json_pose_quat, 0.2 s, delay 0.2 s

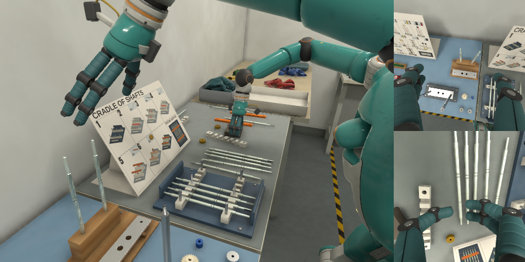R 512 -196 76, 1 24 -97, 2 97 24, 20, tips 0 -19 129, 12 18 130, -12 18 130. L 613 406 410, 51 10 -86, 10 -99 -5, 126, tips 0 75 146, 12 -74 146, -12 -74 146. Base. Camera 314 739 554, 33 -84 -43, -93 -37 1
{"right": {"position": [0.512, -0.196, 0.076], "rotation": [0.004, 0.009, 0.992, 0.123], "gripper": 0.020, "thumb": [0.000, -0.019, 0.129], "index": [0.012, 0.018, 0.130], "middle": [-0.012, 0.018, 0.130]}, "left": {"position": [0.613, 0.406, 0.410], "rotation": [0.038, -0.963, -0.042, -0.265], "gripper": 0.126, "thumb": [0.000, 0.075, 0.146], "index": [0.012, -0.074, 0.146], "middle": [-0.012, -0.074, 0.146]}, "base": [0.000, 0.000, 0.000]}

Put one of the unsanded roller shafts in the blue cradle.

{"right": {"position": [0.514, -0.313, 0.070], "rotation": [0.002, 0.009, 0.994, 0.107], "thumb": [0.000, -0.018, 0.129]}, "left": {"middle": [-0.012, -0.074, 0.147]}}
